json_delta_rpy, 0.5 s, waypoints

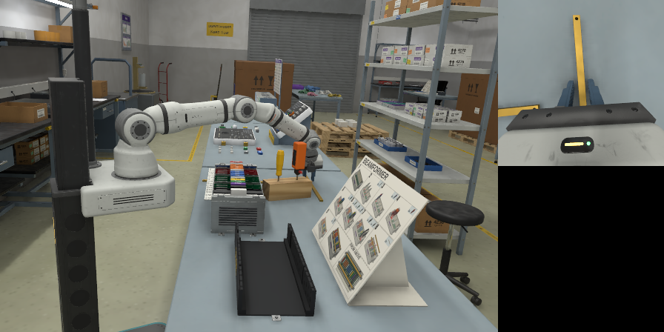R 866 105 18, 28 34 -90, 90 -41 13, 26. Base. Camera -250 -1379 549, 46 85 -26, 88 -46 5

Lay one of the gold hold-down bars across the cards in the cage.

{"arm": {"position": {"x": 0.2, "y": 0.0, "z": -0.5}, "grip": 0.00}, "base": {"forward": 0.2, "left": 0.0, "turn_left": 0.0}}
